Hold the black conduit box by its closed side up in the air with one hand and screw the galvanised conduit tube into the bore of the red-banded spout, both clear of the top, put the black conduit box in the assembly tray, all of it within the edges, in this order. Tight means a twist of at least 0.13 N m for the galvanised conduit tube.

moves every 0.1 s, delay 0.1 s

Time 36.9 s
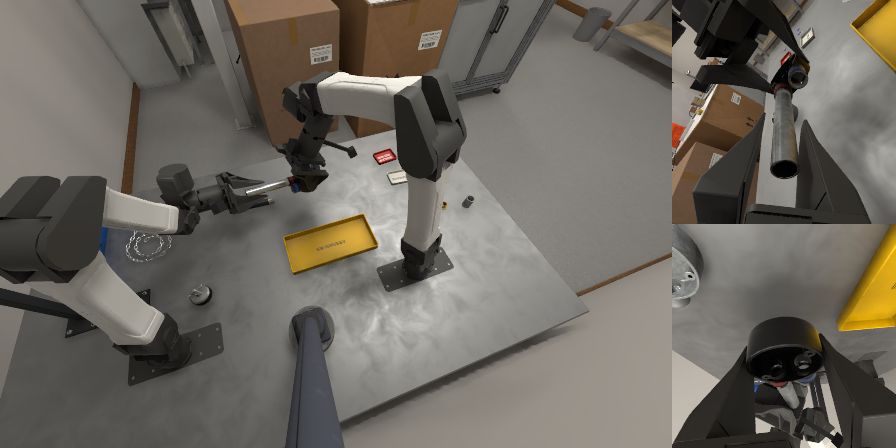C560 R478638360456586476546498411065 L453630348587517547512584447033

L499501500515503508500
L500501500537507520500
L499501500549510527500
L498501501555511530500
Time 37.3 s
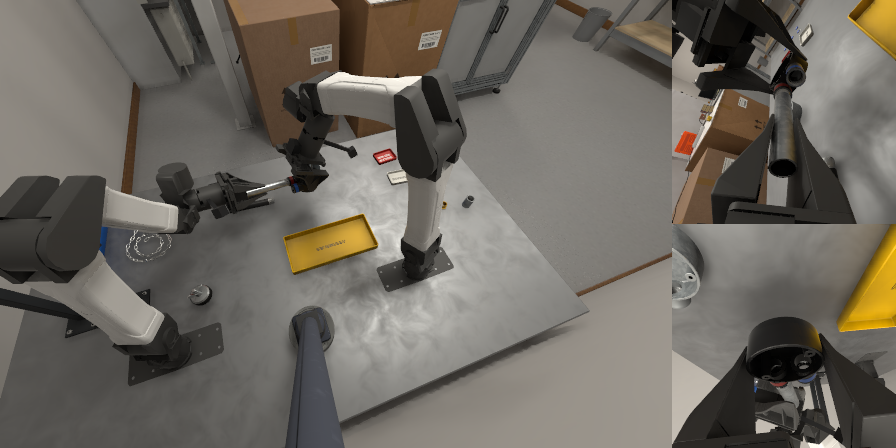C560 R479638360456587476545498411065 L453631348586517547499595468019

L499500501558512532500
L498499502559511532500
L498499502558511532500
L498498503558511531500
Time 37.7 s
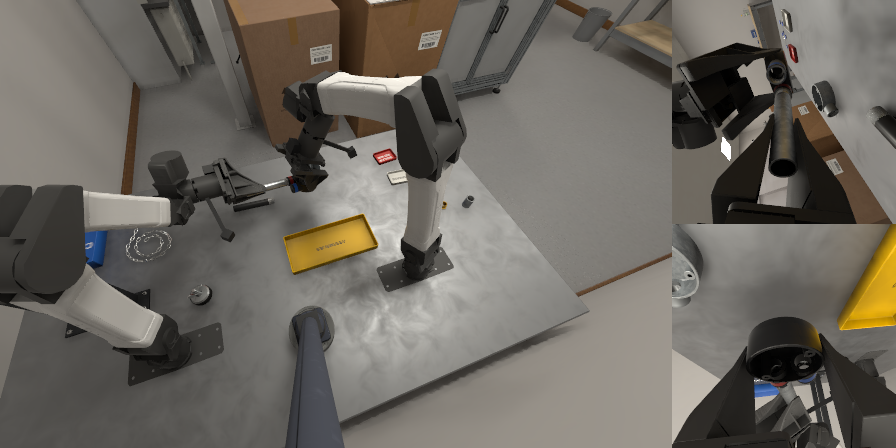C560 R478638360455586476545498411065 L453631349587517547461582542019

L499497503558511531500
L499496503559511532500
L499495503559511532500
L499494503560511532500
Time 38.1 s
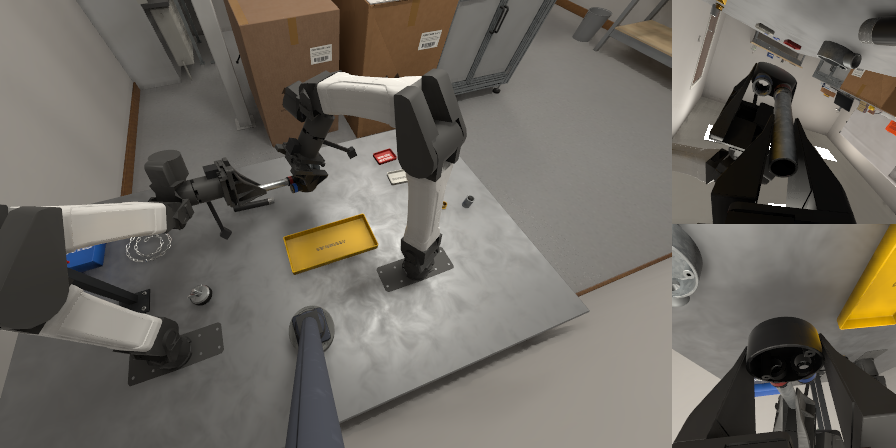C560 R478638359455586476545498411065 L453631349586518547450522584019

L500495503559511531500
L500494502560511532500
L501494502560511532500
L501494501559511531500
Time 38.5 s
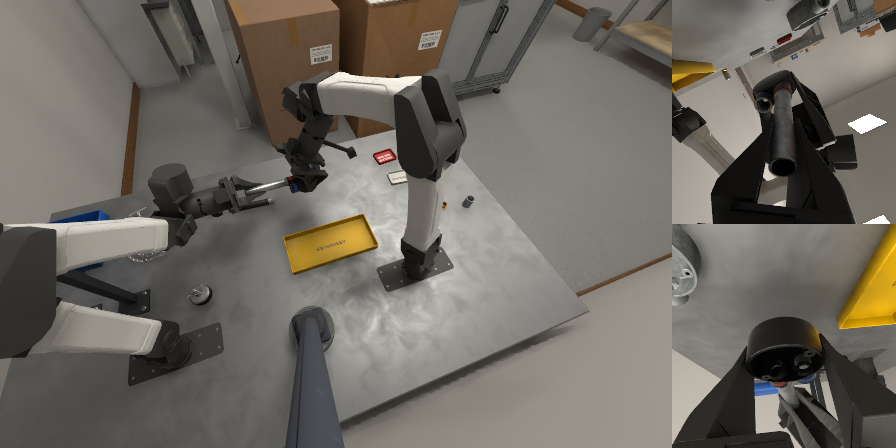C560 R478638359455586475546498411065 L453631350586518548476431569019

L501494501558511530500
L501494500552510527500
L501495500539507521516
L501496500513502506500
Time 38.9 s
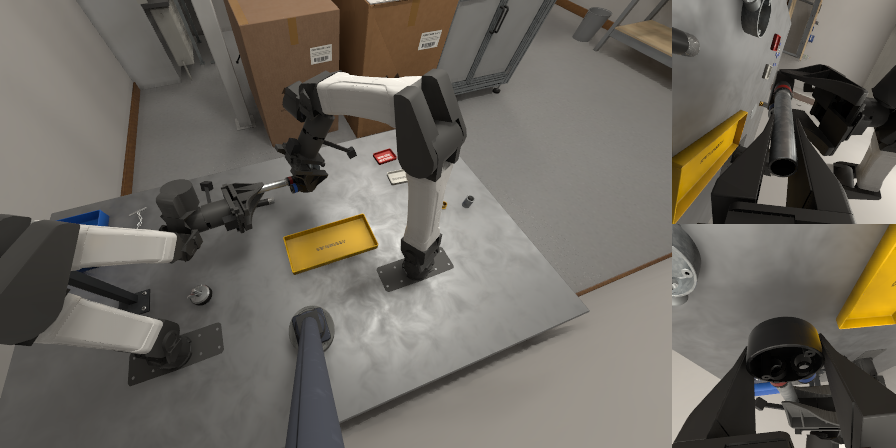C560 R478638359455586475546498411065 L453630350586517548515402509021

L500497500487497492500
L501501499464494480500
L499500500451491473500
L501499500445489469500
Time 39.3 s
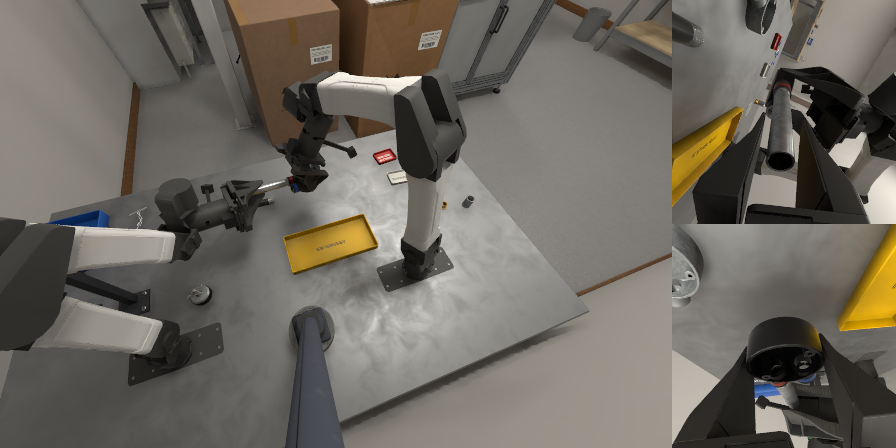C560 R478638360456586476546498411065 L452630350586517548502405531035

L501499499443489468500
L500499499442489468500
L499499499443489468500
L500500499442489468500
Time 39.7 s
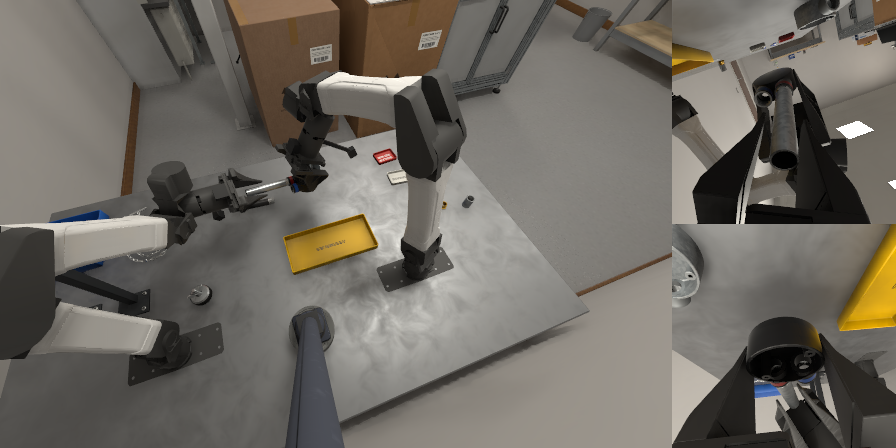C560 R478638360456586476546498411065 L453630350586517548463458583035

L500502499442489469500
L500501499441489468500
L500501499442489469500
L500500498442489468500
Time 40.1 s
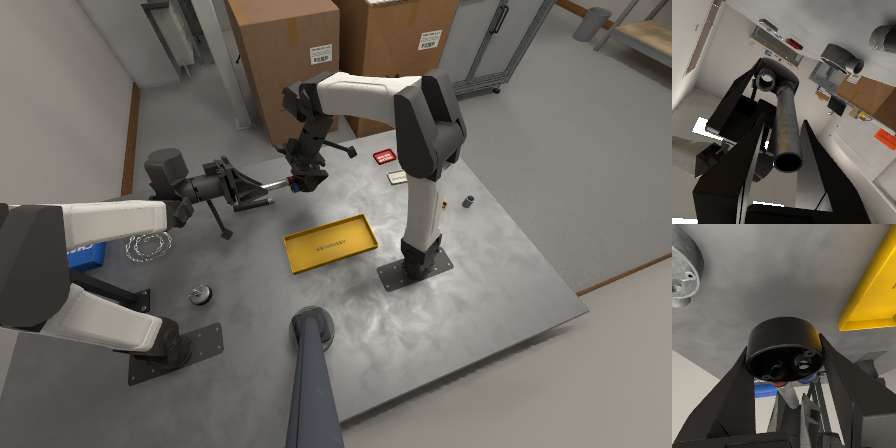C560 R478638360456586476546498411065 L453630349586517547450542576035

L500500499442488468500
L500499499442488469500
L500499500442489469500
L500499500442488468500
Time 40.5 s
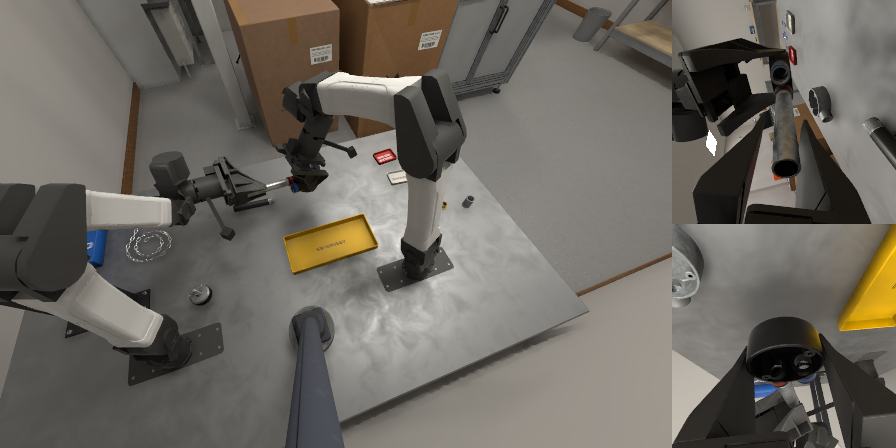C560 R478638360456586476546498411065 L453631349586518547469592523035

L500500500443488469500
L500501499451490473500
L499501500461492479500
L498501501476495487500
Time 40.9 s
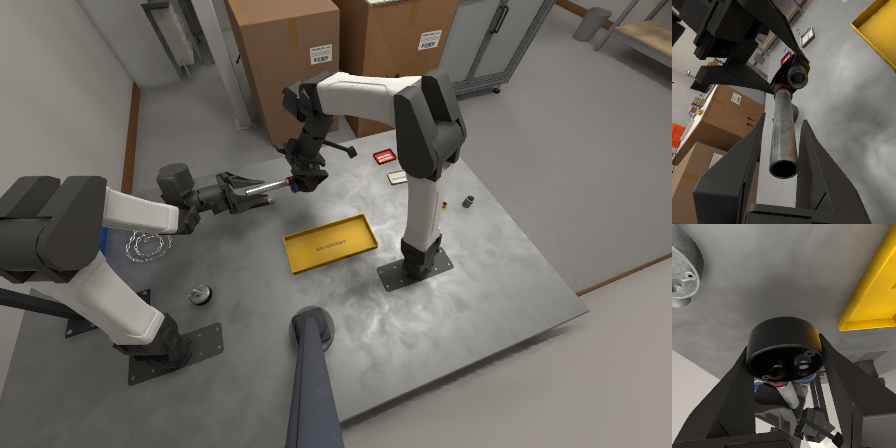C560 R478638360456586476546498411065 L453630348587518547512584447035

hold
hold
hold
L500501499512503506465
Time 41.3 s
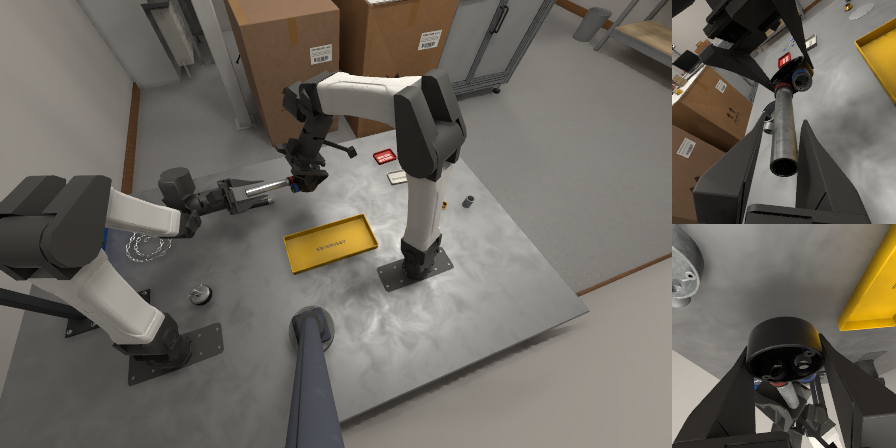C560 R478638360456586476546498411065 L453630349586518547519575436035

L500502499525505514500
L500501500541508522500
L500500501551511527500
L500500501556512530500
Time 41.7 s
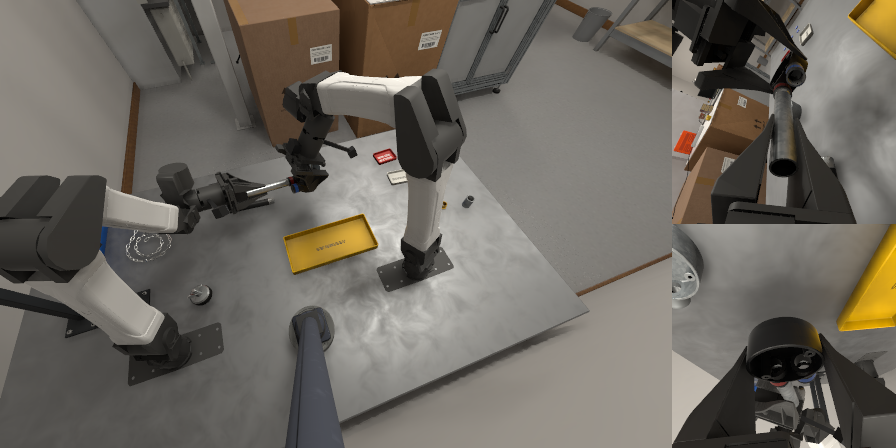C560 R478638360456586476545498411065 L453631349586517547499595468019

L498499502558511531500
L498498502559511531500
L499497503559511531500
L499496503558511531500
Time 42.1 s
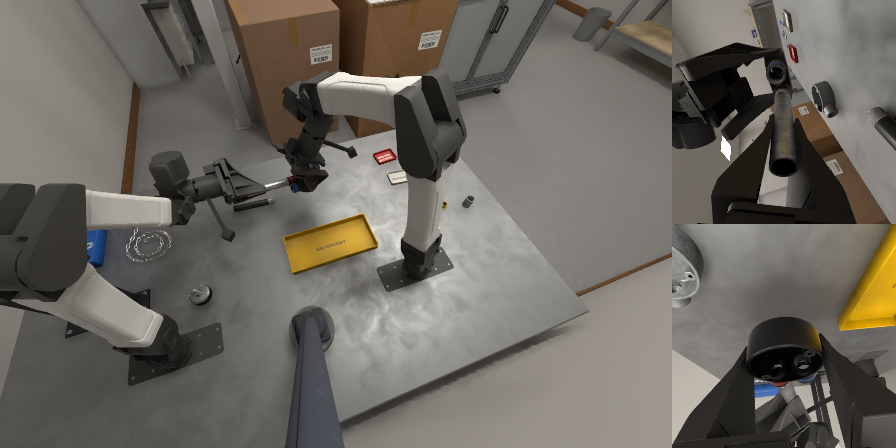C560 R478638360456586476545498411065 L453631349587517547461582542019

L499495503559511531500
L499494503560511531500
L500493503561511531500
L500493502560511531500
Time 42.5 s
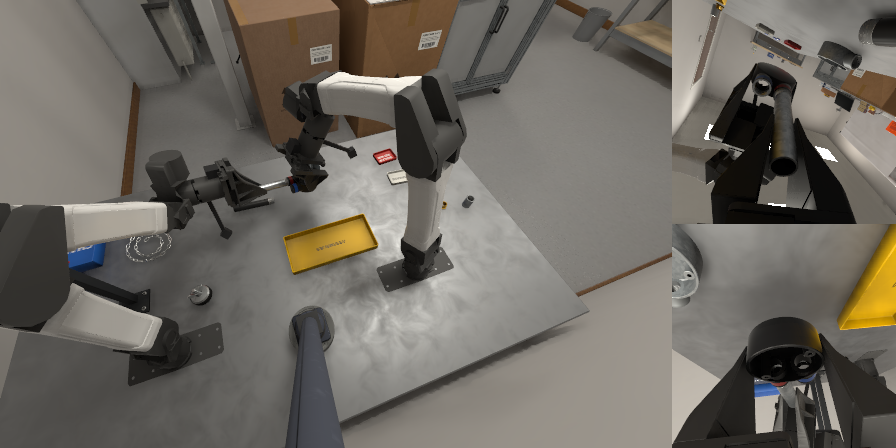C560 R478638360455586476545498411065 L453631350587517547450522584019

L501492502560512531500
L501492502561512531500
L501492501561512531500
L502491501562512531500
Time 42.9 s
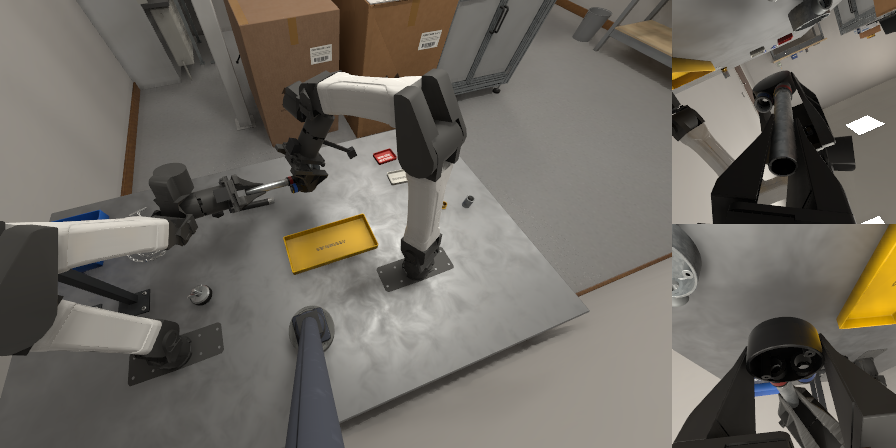C560 R478638359455586475545498411065 L453631350587517547475433570019

L502491501560511530500
L502492500553510526500
L501493500540508519516
L502493499515503506500
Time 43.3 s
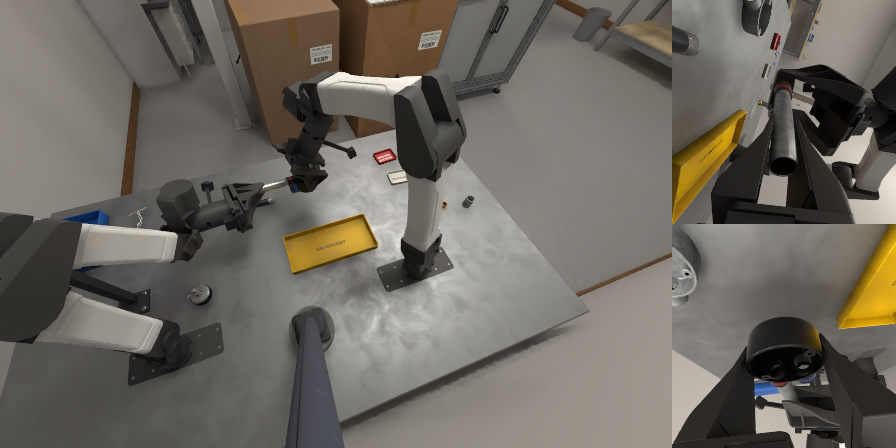C560 R478638359455586475545498411065 L453630351586517548513401510019

L502494500489498492500
L499497501465493480500
L499500500451491473500
L500500499444491470500
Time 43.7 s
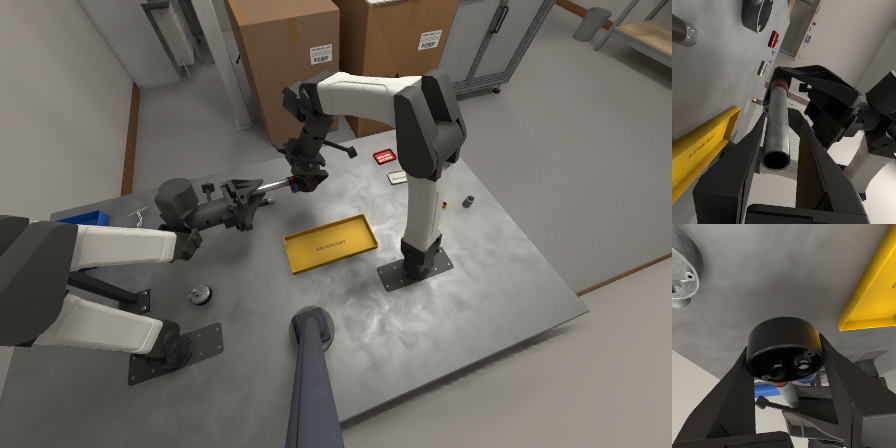C560 R478638360456586476545498411065 L453629351587516548501405530035

L501500499442490469500
L500500500442489469500
L500500499442489469500
L500500499442489468500
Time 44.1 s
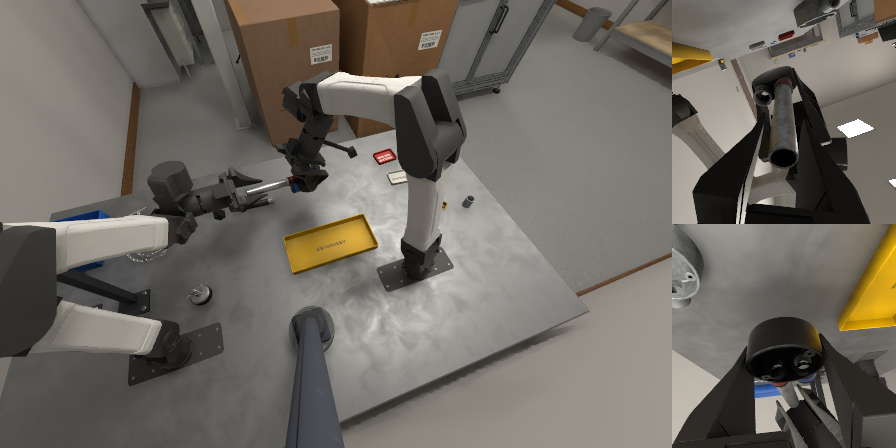C560 R478638360456586476545498411065 L453630350587516547463458583035

L500501499442489469500
L500502498441489469500
L499501498441489469500
L499501499442489468500
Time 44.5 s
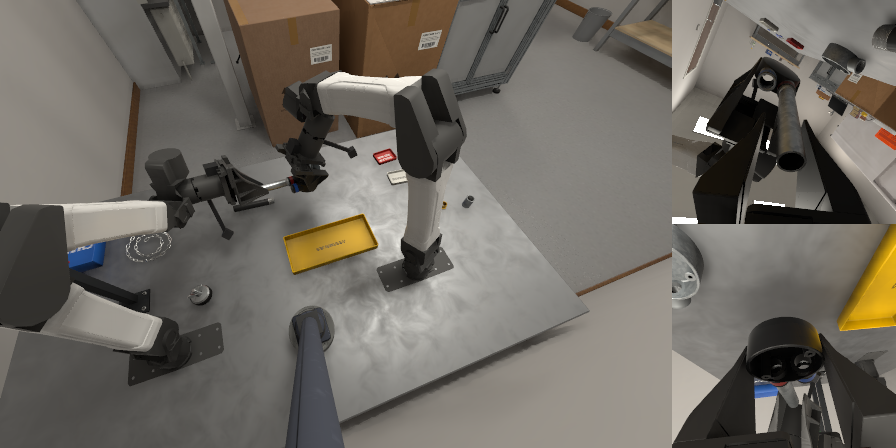C560 R478638360456586476545498411065 L453630349587517547450542576035

L500501499442489468500
L500501499442489469500
L500500499442489469500
L500499500442489469500
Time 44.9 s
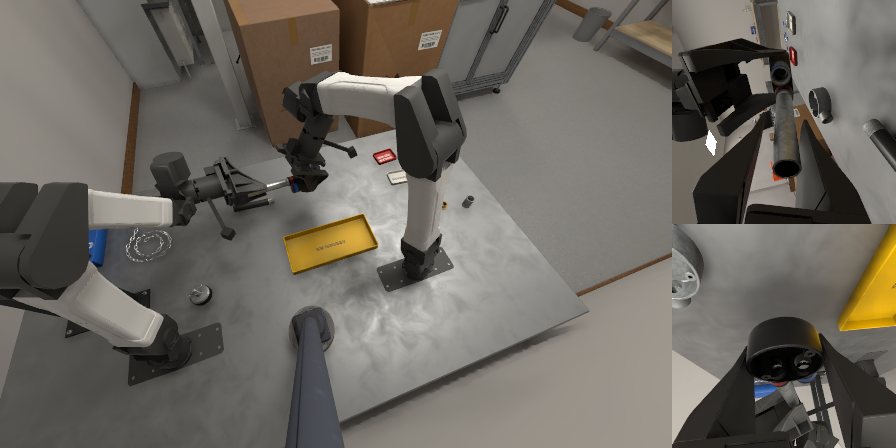C560 R478638360456586476545498411065 L453631349587517547474596513035

L500500500443489469500
L500501500450490474500
L500501500462492480465
L499501500489497494500
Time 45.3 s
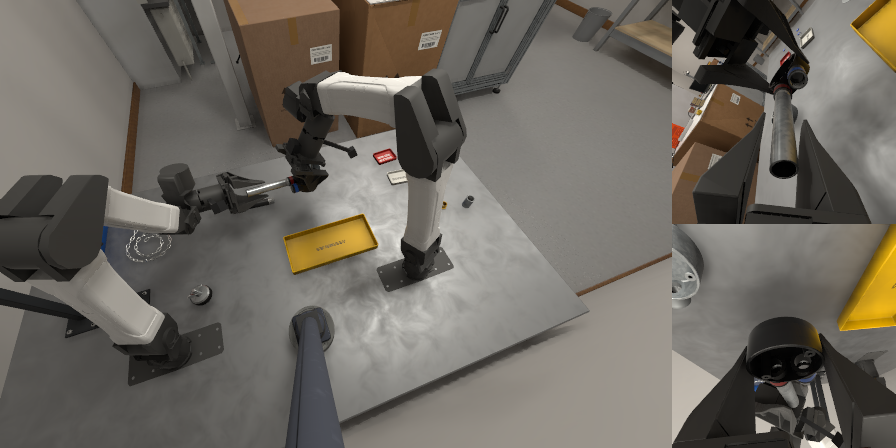C560 R478638360456586476545498411065 L454630349587518546511584447035

L499501500515503508500
L500501500538508520500
L500501500550510527500
L500501500556512530500
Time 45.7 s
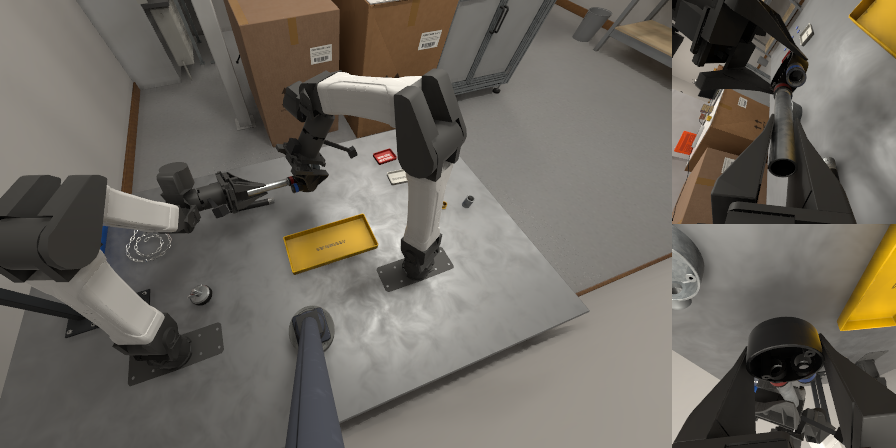C560 R478638360456586476545498411065 L453631349587517547499595468019

L498500501558511531500
L499499502558511531500
L499498502558511531500
L499497502558511531500
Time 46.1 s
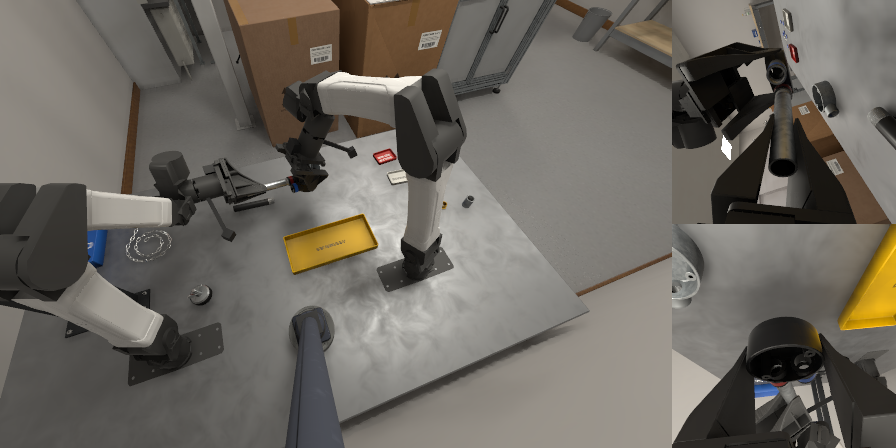C560 R478638360455586476545498411065 L453631349587517547461582542019

L499496502558511531500
L500495502560511531500
L500494502559511531500
L501494502560511531500
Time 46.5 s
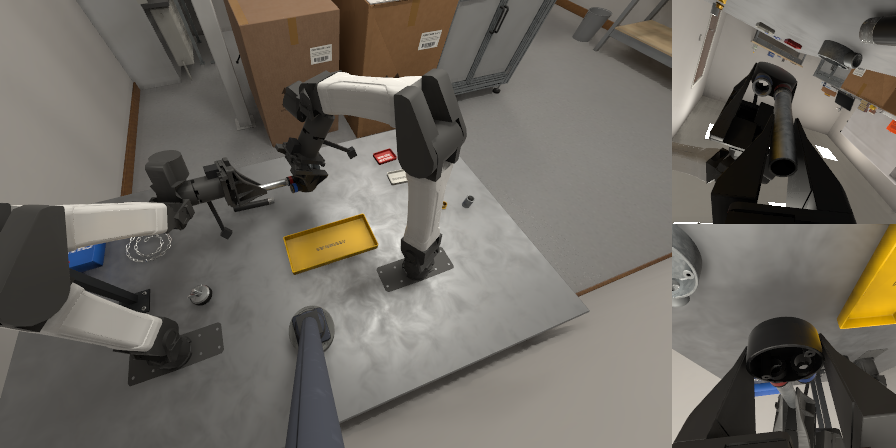C560 R478638359455586475545498411065 L453631350587517547451511587019

L501494502559511531500
L501493502560511531500
L501493501560511531500
L502493501561511531500
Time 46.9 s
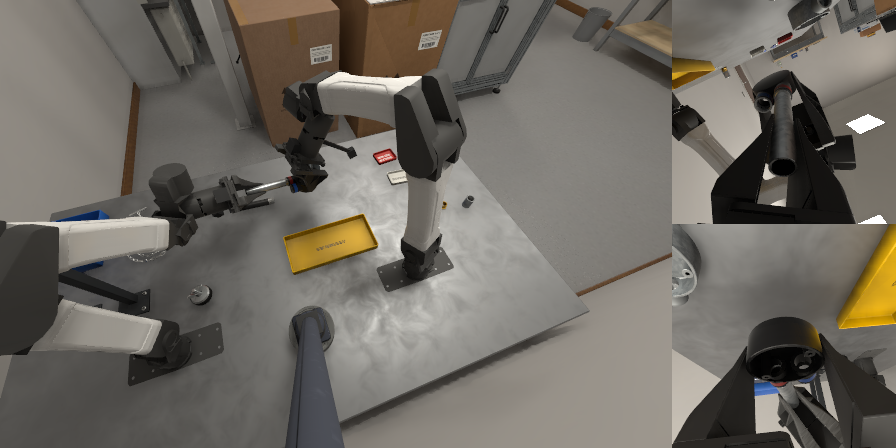C560 R478638359455586475546498411065 L453631350587517547476432569019

L502492501559511530500
L502492501552510526500
L502493501542508521500
L503494500528505513500
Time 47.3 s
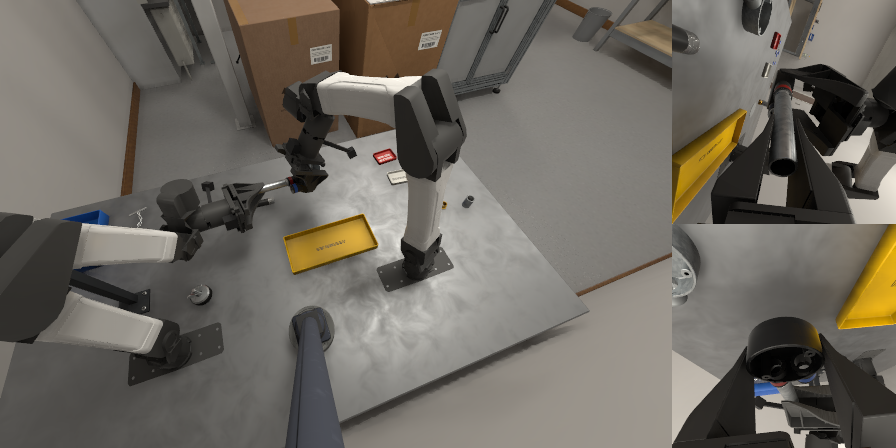C560 R478638359455586475546498411065 L453630351587517547513401510019

hold
hold
hold
L500494500491498493516
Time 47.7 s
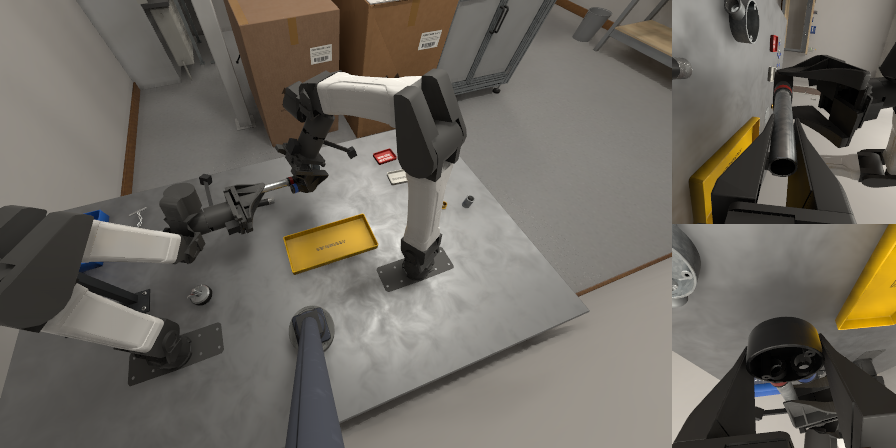C560 R478638359456586475546498411065 L453630350587517547521402495019

L500495500477496486500
L499495501461493478500
L500497501451491473500
L502498499445490470500
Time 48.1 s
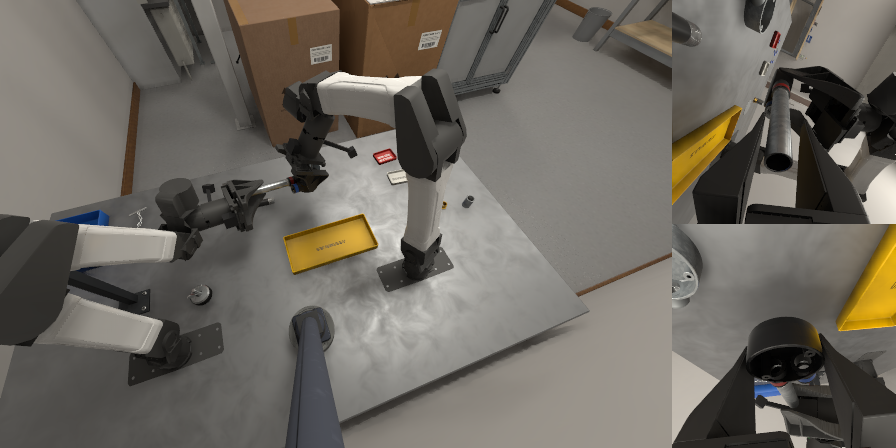C560 R478638359456586475546498411065 L453630351587516547501405531035

L502500498442490469500
L500500499441490468500
L499499499442489469500
L500500499443489469500
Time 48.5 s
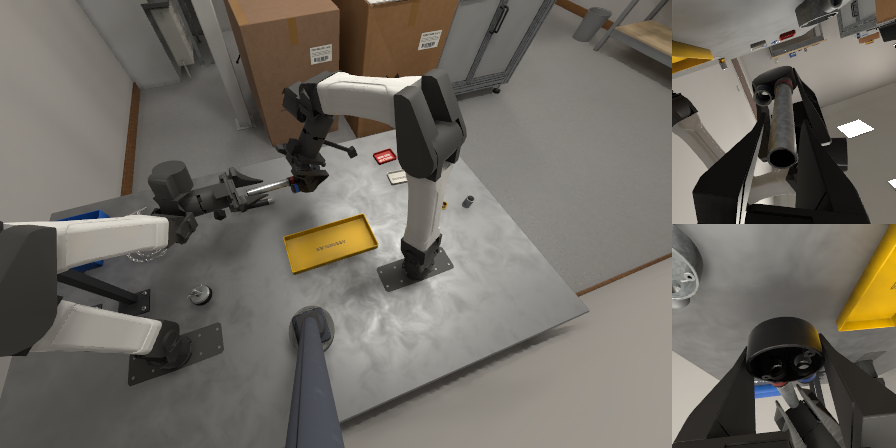C560 R478638359456586476546498411065 L453630350587516547463459583035

L501502499442489469500
L500503499441489469500
L499502499441489469500
L499500499441489469500
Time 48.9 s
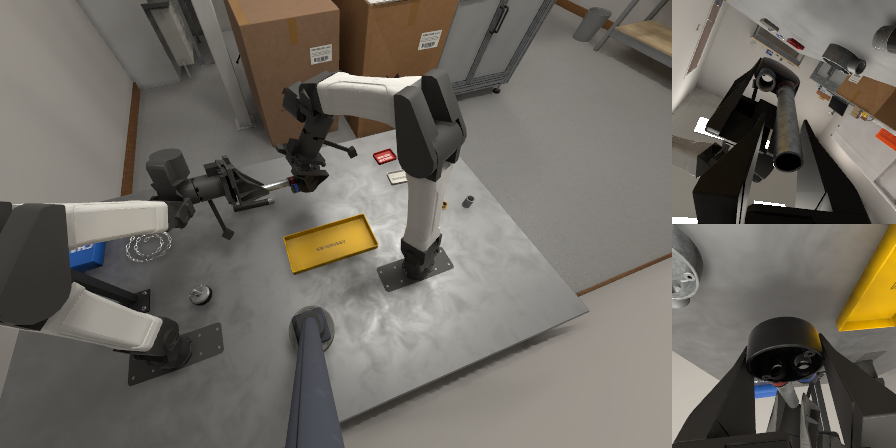C560 R479638359456586476546498411065 L453631350587517547451542576035

L500500499442489469500
L500499499442488468500
L500499499442488468500
L500500499441488468500
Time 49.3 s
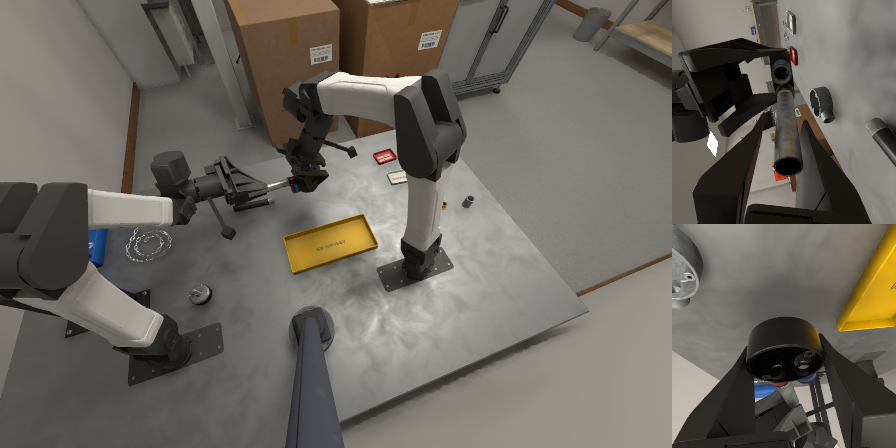C560 R479638359456586476546498411065 L453630349587517547473595514035

L500501499442489469500
L500501499450491474500
L500501500463493480465
L499501500489498494500
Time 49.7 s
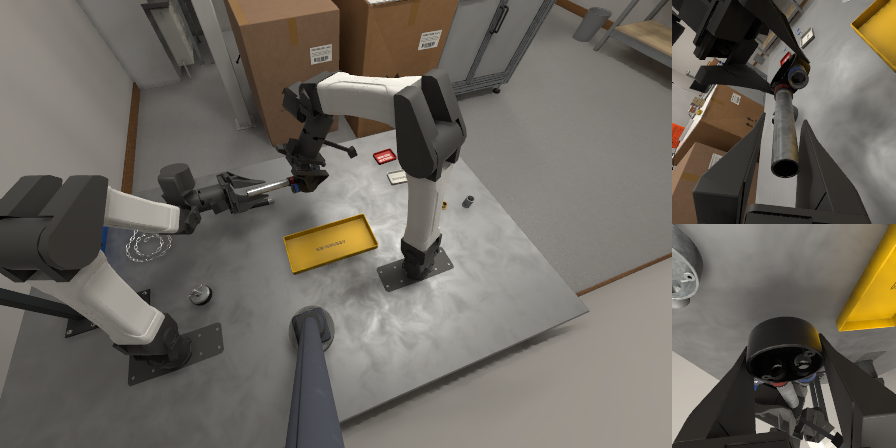C560 R479638359456586476546498411065 L454630349587518547511584447034

L498501500515503508500
L500501500537508520500
L500501500550510527500
L500500500556511530500
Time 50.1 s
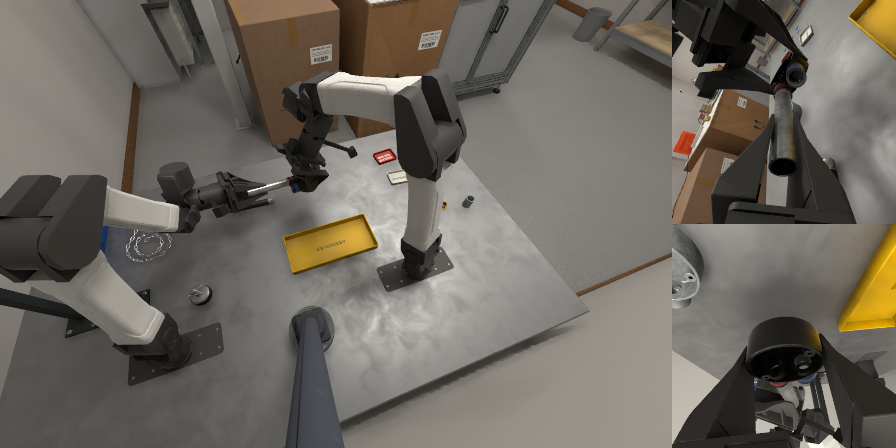C560 R479638360456587476545498411065 L454631349587517547499595468019

L499499502558511531500
L499498502558512531500
L499498503559512531500
L499497503558511531500
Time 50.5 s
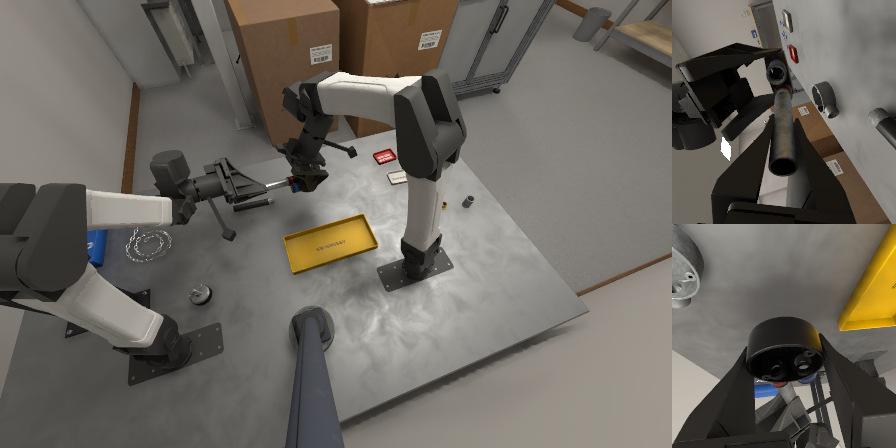C560 R478638360456586476545498411065 L454631349587517547461582542019

L499495503559511531500
L499495503560511531500
L500494503560511531500
L500493502560511531500
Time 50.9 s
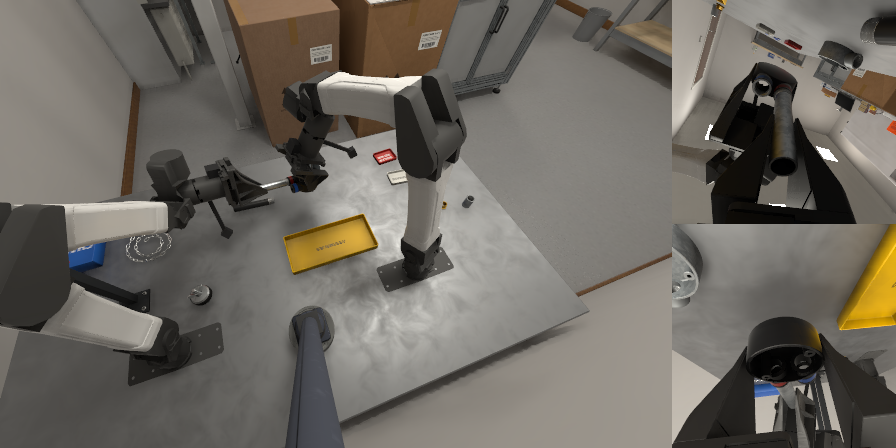C560 R478638359455586476545498411065 L453631350587517547451512586019

L500493502561511531500
L500493501562512531500
L501492501561511531500
L501492501561511531500
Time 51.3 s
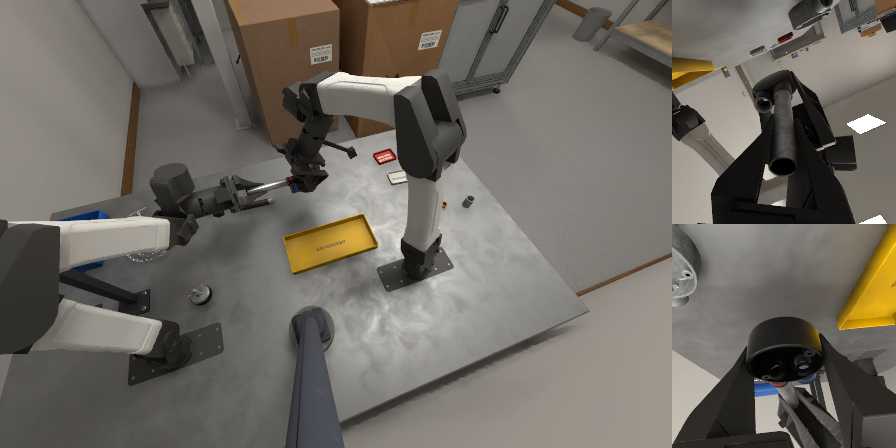C560 R478638359455586475546498411065 L453631350587517547476432569019

L501491500559511530500
L501492500552510526500
L501492500540507519516
L502494500515503505500
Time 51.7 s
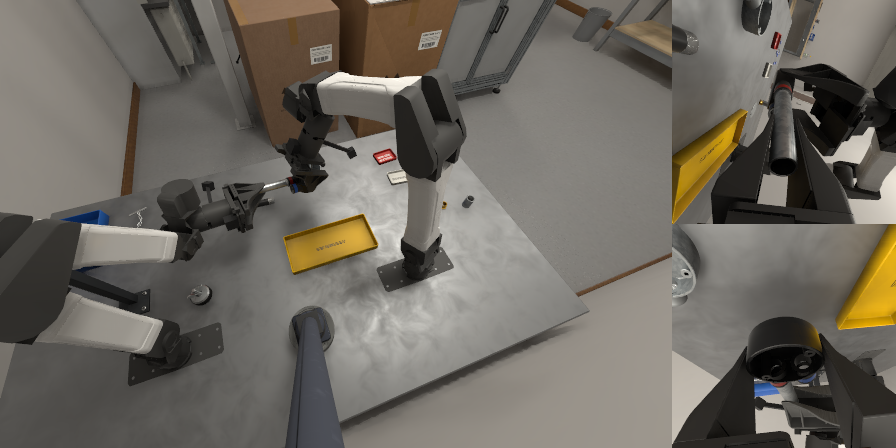C560 R478638359455586475546498411065 L453630351587517547514401510020

L502496500488498491500
L501500500464494480500
L499500501450491473500
L500499500444490470500
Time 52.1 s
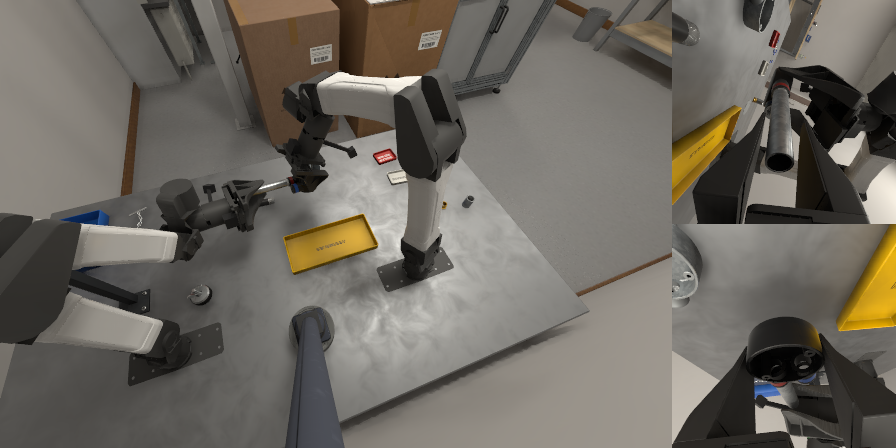C560 R478638359456586476546498411065 L453630351587516547501405530035

L501499499442490469500
L500500499442490469500
L499500499442489469500
L500500499442489469500
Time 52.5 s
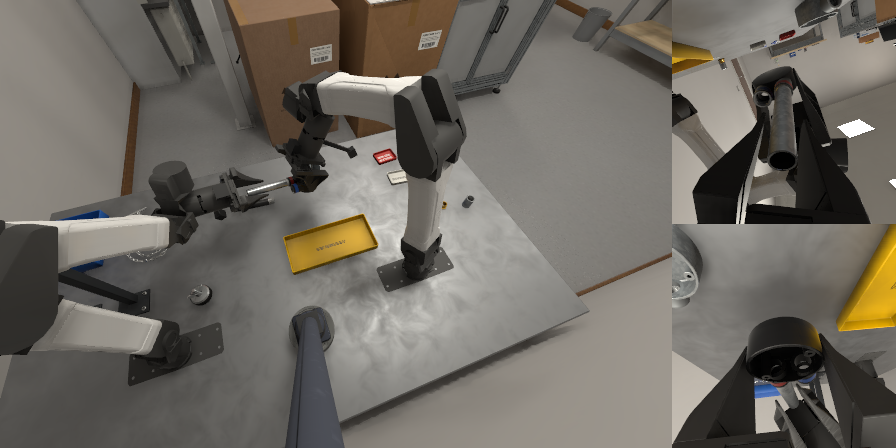C560 R478638359456586476546498411065 L453630350587516547463458583035

L500501499442489469500
L500501498441489469500
L500502498441489468500
L500501498441489469500
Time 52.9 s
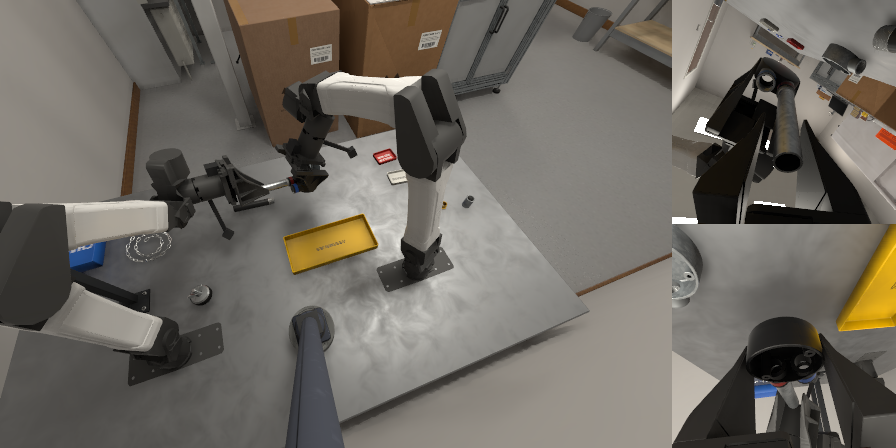C560 R478638359456586476546498411065 L453630349587517547451542576035

L500501499442489469500
L500499500442489469500
L500499501442488469500
L500499501442488469500
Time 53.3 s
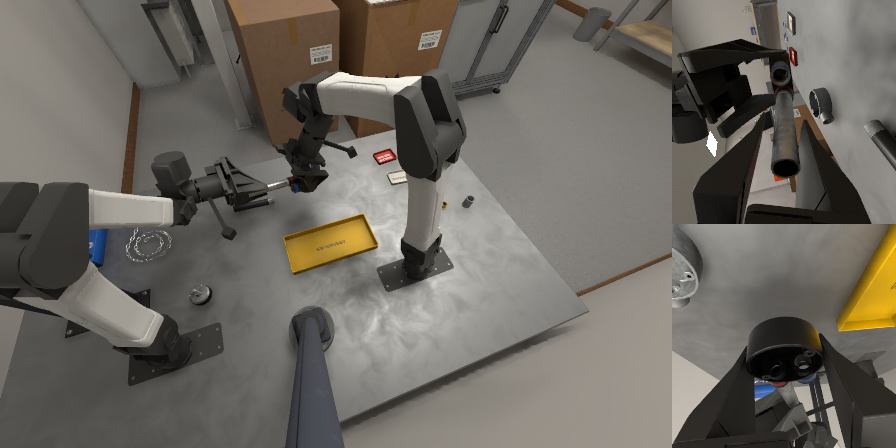C560 R478638359456586476546498411065 L454631349587517547469592523035

L500500500443488469500
L500501499451490473500
L499501499460492479500
L498500501477495488500
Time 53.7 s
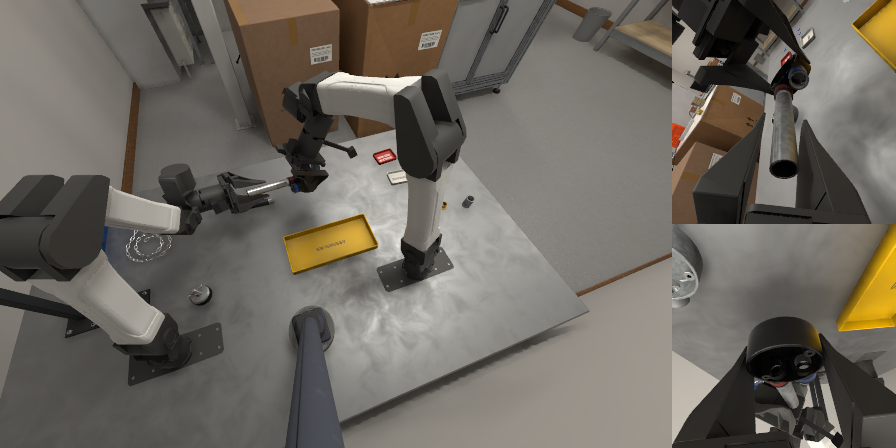C560 R478638359456586476546498411065 L454630349587517547512584447035

L499501501490498494500
hold
L499502500
L499501499501500501465
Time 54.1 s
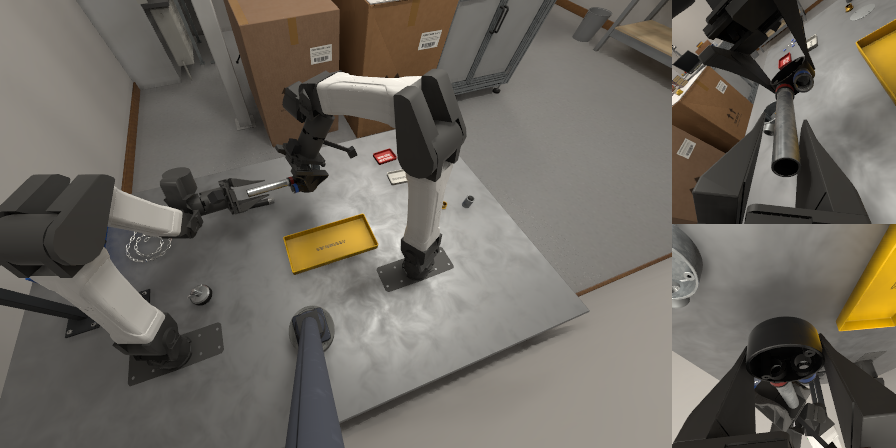C560 R478638359456586476546498411065 L454630349587517547520575436035

L501502498511503507500
L501501499525506514500
L500501500540508521500
L500501500550510527500
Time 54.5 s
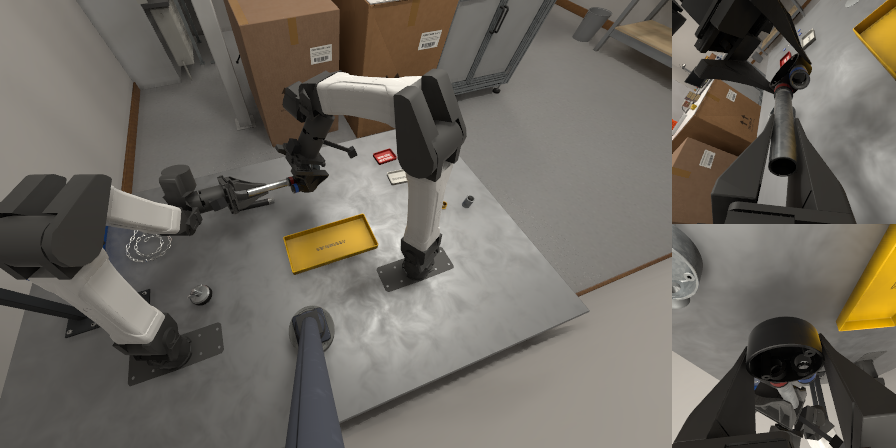C560 R478638359456586476545498411065 L454631349587517547508588453019

L501500500556511530500
L499499501558512531500
L498498502558512531500
L498497502559511531500
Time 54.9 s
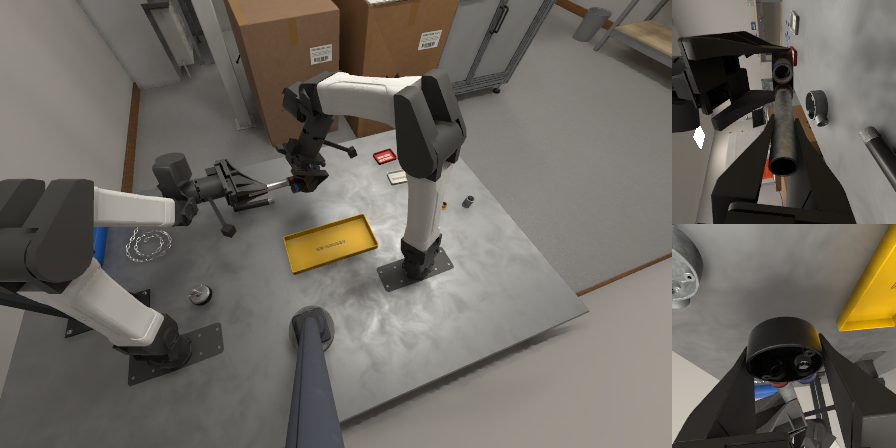C560 R478638360456586476545498411065 L454631349587517547469592524019

L499497502559511530500
L499496502560511531500
L500494502560511531500
L499494502560511531500
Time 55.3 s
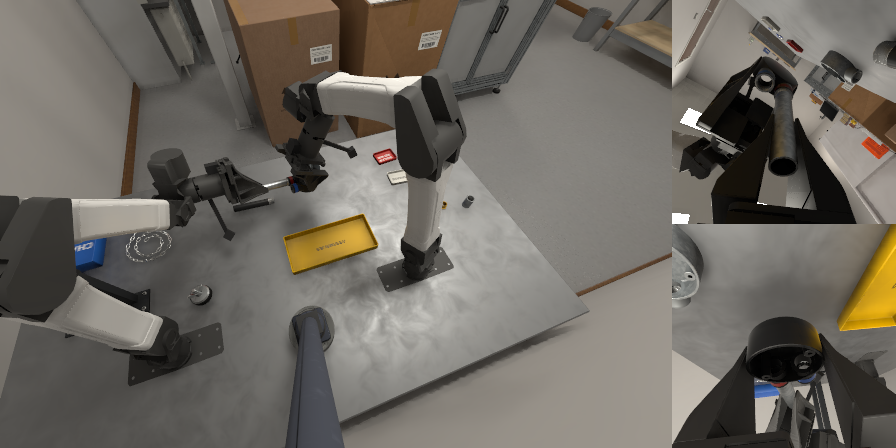C560 R478638360456586476545498411065 L454631350587517547450532581019

L500493502560511530500
L500492502560511530500
L500492502560511530500
L500492502562511530500
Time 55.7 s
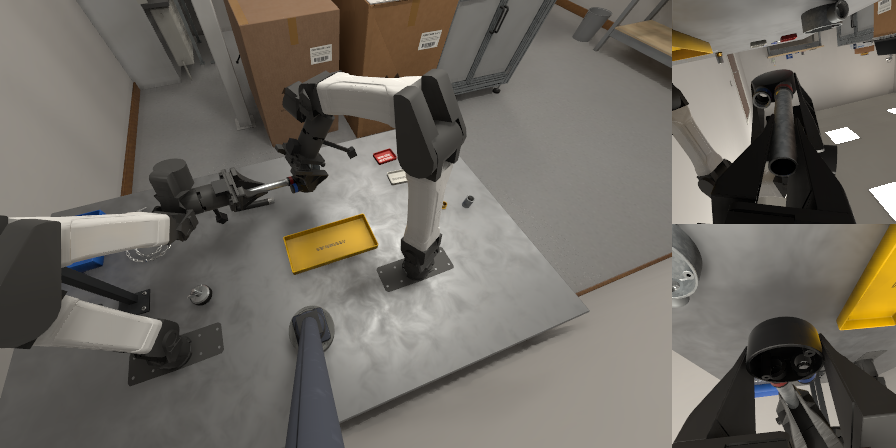C560 R478638359456586476546498411065 L454631350587517546467450580019

L500491501562511530500
L501491501561510530500
L501490501554509526500
L500491501542507519516
